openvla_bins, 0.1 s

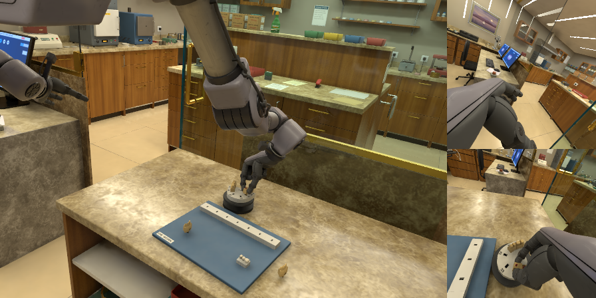R 76 124 1037, -27 96 9, -48 -22 85, 2, tips 16 34 124, 21 57 126, 5 45 63, -12 43 56, -28 40 51. L -451 -167 988, 50 21 84, 77 33 -54, 96, tips 15 12 123, 26 -105 124, 5 -106 125, -16 -106 122, -40 -102 103. Base. Camera 580, 9 -92 -39

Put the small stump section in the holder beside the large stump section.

127 130 128 128 133 130 0 128 129 127 128 126 127 128 128 128 128 128 128 128 128 128 128 128 128 128 128 128 255 128 128 128 128 128 128 128 128 128 128 128 128 128 128 128 128 128 128
